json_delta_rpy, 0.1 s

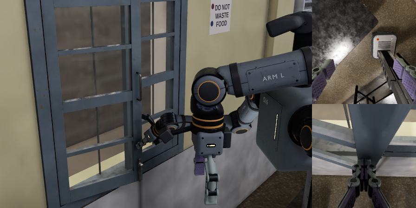R 520 -487 1066, 52 -51 -68, -70 -71 0, 0. L 403 337 1346, 0 0 -100, 0 -100 0, 106. Camera 556 1000 1766, -7 -94 -32, -100 7 0

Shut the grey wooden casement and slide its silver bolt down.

{"right": {"position": {"x": 8.8, "y": -12.9, "z": 0.8}}}
